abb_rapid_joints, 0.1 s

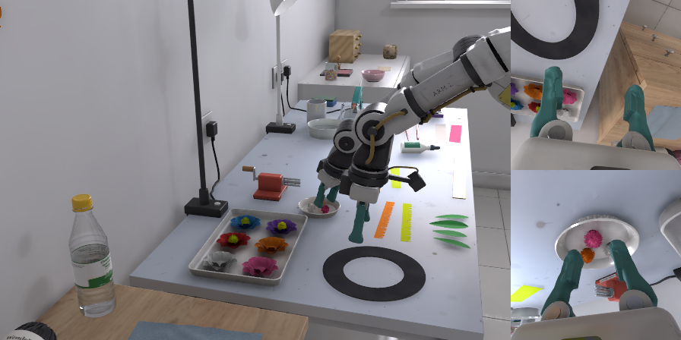R joints -17 48 -20 87 5 29 31, 590 -194 793, 31 -18 -94, 50 87 0, 32. L joints -3 14 0 111 0 48 3, 456 162 913, 11 0 -99, 0 100 0, 72. Torso joints 556. Camera 340 1081 1386, 30 -88 -37, -95 -31 -3
T_ROB_R: MoveAbsJ [-16.6,48.3,-19.5,87.3,5.3,28.8,31.4], vmax, fine, tool0;
T_ROB_R: g_MoveTo 31.9;
T_ROB_L: MoveAbsJ [-2.8,14.0,-0.3,111.5,-0.1,48.3,2.5], vmax, fine, tool0;
T_ROB_L: g_MoveTo 72.0;
Set_torso [556.2];

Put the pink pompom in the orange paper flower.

T_ROB_R: MoveAbsJ [-16.0,50.9,-18.9,86.6,5.7,26.8,31.4], vmax, fine, tool0;
